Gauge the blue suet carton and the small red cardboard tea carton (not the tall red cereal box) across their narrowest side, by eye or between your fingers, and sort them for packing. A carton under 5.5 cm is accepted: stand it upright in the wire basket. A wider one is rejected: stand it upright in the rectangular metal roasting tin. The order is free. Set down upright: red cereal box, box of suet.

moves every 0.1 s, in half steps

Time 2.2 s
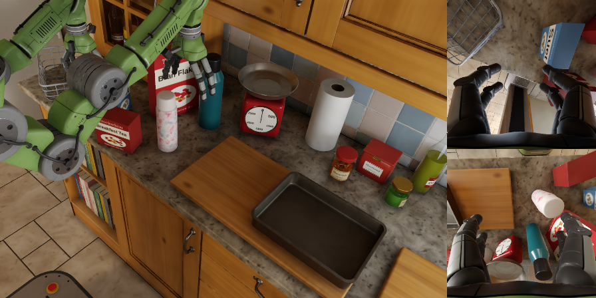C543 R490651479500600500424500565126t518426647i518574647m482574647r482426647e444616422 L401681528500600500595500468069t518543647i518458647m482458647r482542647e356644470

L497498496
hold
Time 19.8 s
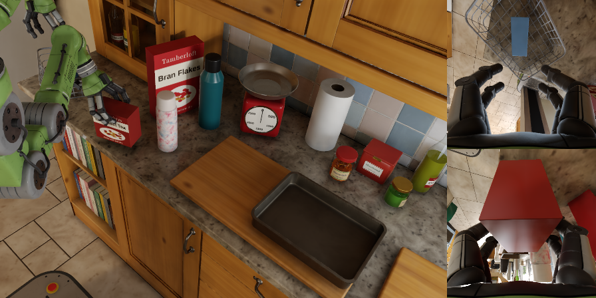C543 R432693492547587481537500593062t518461646i518540646m482540646r482461646e405651427 L362667564500600500595500468063t518540646i518461646m482461646r482539646e344628492

hold
R499494497
R499496497
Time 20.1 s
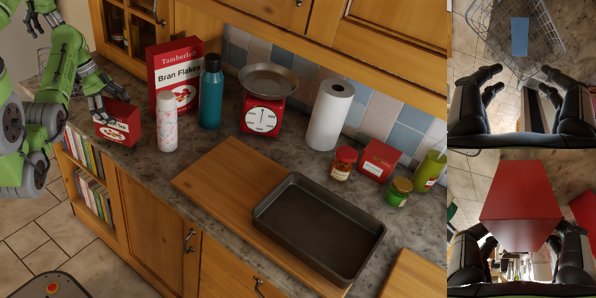C543 R432693492547586481537500593062t518461646i518540646m482540646r482461646e405650427 L362667564500600500595500468063t518540646i518461646m482461646r482539646e344628492

hold
R506496489e503496495
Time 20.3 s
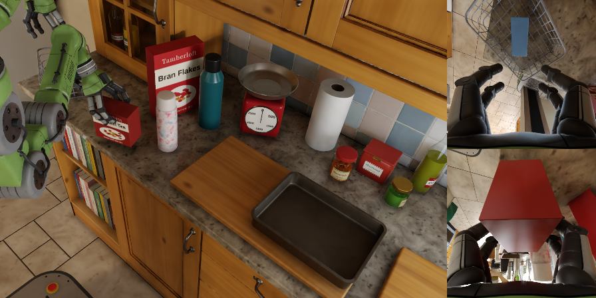C543 R432693492547586481537500593062t518461646i518540646m482540646r482461646e405650427 L362667564500600500595500468063t518540646i518461646m482461646r482539646e344628492

R514490478
R528488458
